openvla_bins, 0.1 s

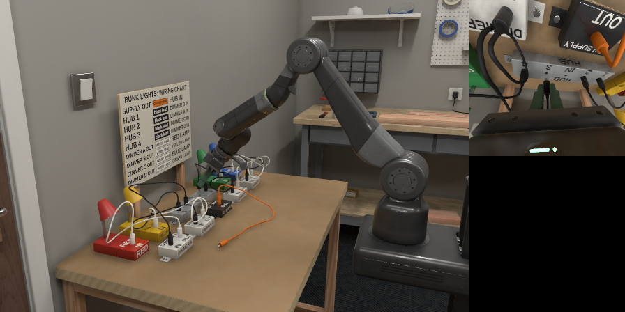R -118 95 1477, -57 77 27, -8 27 -96, 11. Base. Camera 567, -1 -96 -27

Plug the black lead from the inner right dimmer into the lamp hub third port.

128 128 128 128 128 128 0 128 128 128
